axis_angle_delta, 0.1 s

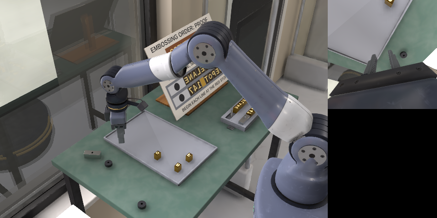R 641 -63 70, 0 -1 -100, -37 93 0, 34. Base. Camera 212 780 874, 25 -76 -60, -95 -30 -2

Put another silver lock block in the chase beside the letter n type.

position: 5.6 3.7 -0.1; rotation: 0.03 -0.06 -1.00 6.7
base: 0.0 0.0 0.0
